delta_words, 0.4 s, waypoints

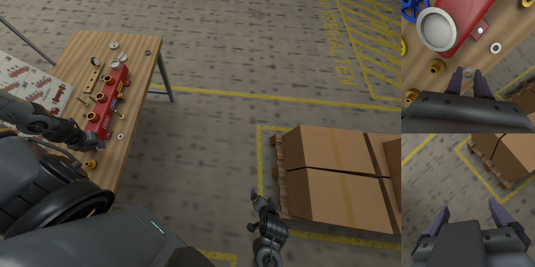R 289 721 -38, 28 88 38, 80 0 -60, 94. L -484 661 188, 0 100 0, 92 0 40, 29. Base. Head 37 69. Camera 1574, 0 93 36, 100 0 0

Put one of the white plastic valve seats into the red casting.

R right 0 L left 41 up 69 away 94 tipaway 0 close 9 B500500500
